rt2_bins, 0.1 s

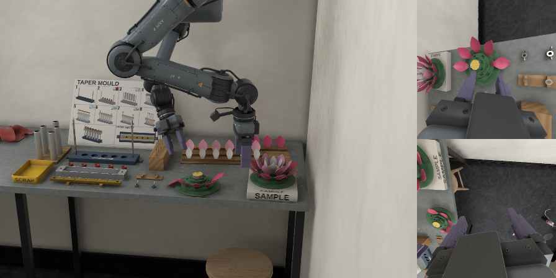R 140 -250 242, 0 0 -100, 0 -100 0, 94. L -39 112 130, 26 -50 -83, -80 37 -47, 46. Base. Camera -158 -1797 898, 11 93 -36, 99 -12 1

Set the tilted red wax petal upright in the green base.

0 128 128 128 128 128 128 0 121 127 123 143 104 104 130 128 128 128
